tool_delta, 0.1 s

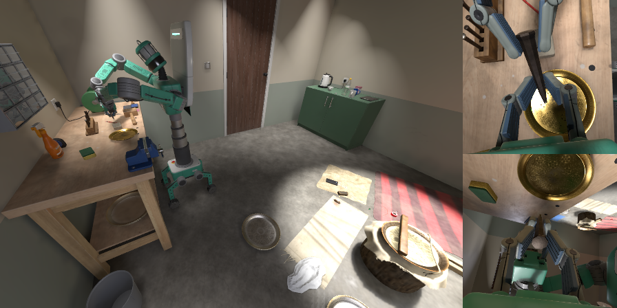R -903 441 1212, 49 67 -56, 76 0 65, 19. L -874 474 1179, -40 79 47, 76 0 65, 14. Base. Camera 1515, 1 57 82, 100 -1 0

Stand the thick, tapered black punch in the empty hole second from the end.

R500500500500500500481 L501500500500500500518 B500500500
